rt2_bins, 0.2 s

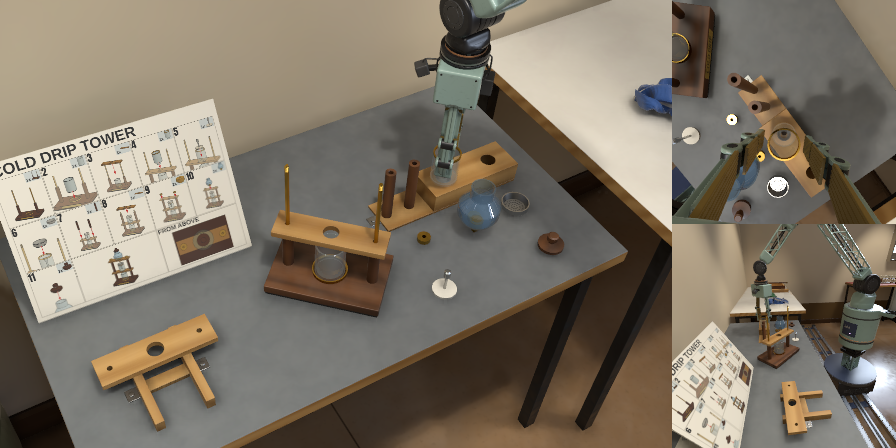R 761 -304 120, 0 0 -100, 31 -95 0, 76. Base. Camera 300 893 1275, 35 -58 -74, -84 -54 3

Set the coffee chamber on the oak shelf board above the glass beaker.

0 128 128 126 128 128 128 144 128 128 128
